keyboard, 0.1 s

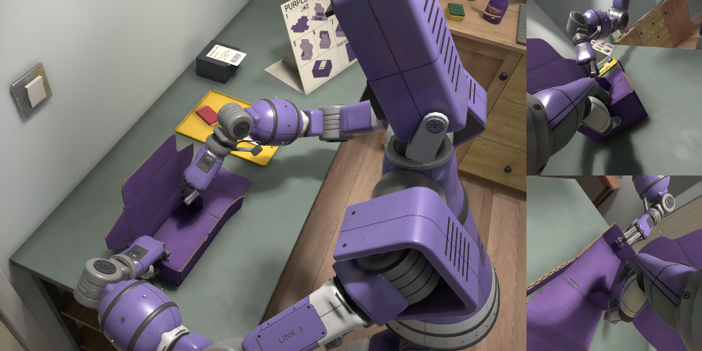R -102 924 742, -31 94 15, -44 -1 -90, 18, tips 16 24 106, 17 70 108, 6 44 74, -10 40 66. L -167 947 541, 7 97 23, -42 24 -88, 3, tips 16 -42 121, 23 -60 125, 5 -61 125, -10 -42 53. Base. Camera 994, 6 75 66, 100 -8 0

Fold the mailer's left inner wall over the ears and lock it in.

R> d5 r5 s7 k1 e3 L> x3
